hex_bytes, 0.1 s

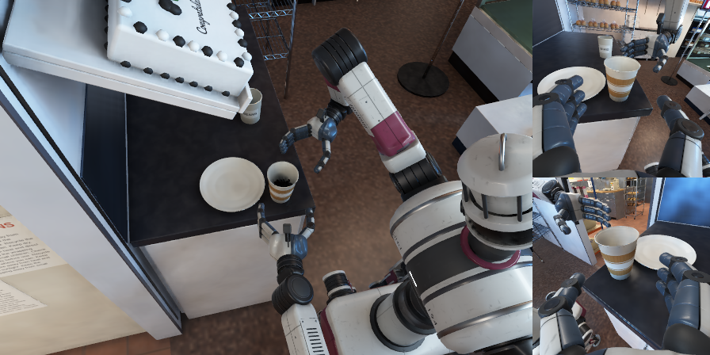R 131 861 659, -60 30 -74, -78 0 63, 108, tips 0 -64 145, 23 62 147, 0 61 147, -23 62 147. L 77 842 454, -2 22 97, 100 -2 3, 107, tips 0 63 145, 23 -62 147, 0 -62 147, -23 -61 147. Camera 952, 3 83 56, 100 -3 0

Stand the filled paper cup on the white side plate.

8087FC82B80080080024C800800800800800800800800800800800800800800801800800800248800800800800800800800800800800800800
